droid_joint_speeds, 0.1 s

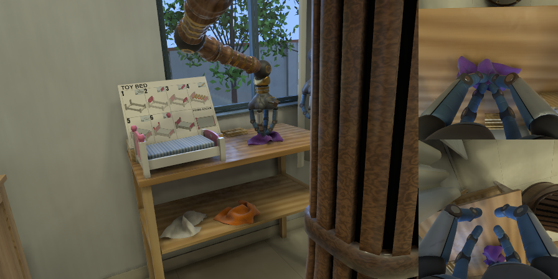R joints 71 78 -102 102 75 -81 -86, 623 -452 854, 0 0 -100, -49 87 0, 46, tips 0 -33 179, 33 0 179, 0 33 179, -33 0 179. L joints -2 81 -107 72 86 -71 28, 664 -180 813, 0 0 -100, -68 73 0, 7, tips 0 14 180, 14 0 180, 1 -13 180, -12 0 180. Torso joints 342. Base. Camera -446 514 1144, 90 -34 -26, -37 -92 -8

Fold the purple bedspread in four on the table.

[0.00, 0.00, 0.00, 0.00, 0.00, 0.00, 0.00, 0.77, 0.000, 0.000, 0.000, 0.000, 0.000, 0.000, 0.000, 0.000, 0.000, 0.000, 0.000, 0.000, 0.06, 0.05, -0.12, 0.08, 0.05, 0.09, 0.01, 1.00, 0.000, 0.000, 0.000, 0.000, 0.000, 0.000, 0.000, 0.000, 0.000, 0.000, 0.000, 0.000, 0.003, 0.000, 0.000, 0.00]
